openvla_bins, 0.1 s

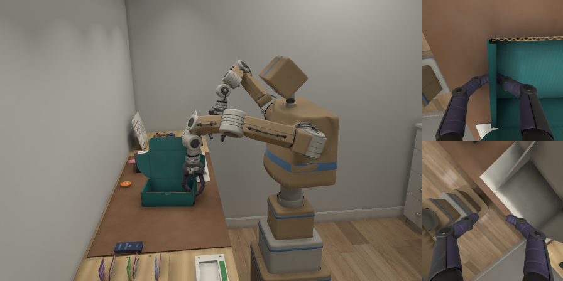R 28 -15 1712, -13 99 10, -77 -17 62, 50, tips 0 -34 146, 0 33 147. L -72 227 1461, 3 95 30, -100 2 4, 3, tips 0 11 144, 0 -9 144. Base. Camera 693, -3 -95 -30

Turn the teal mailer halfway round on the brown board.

128 128 128 128 128 128 102 128 128 128 128 128 128 127 128 126 127 118 124 1 128 128 128 128 128 128 128 128 128
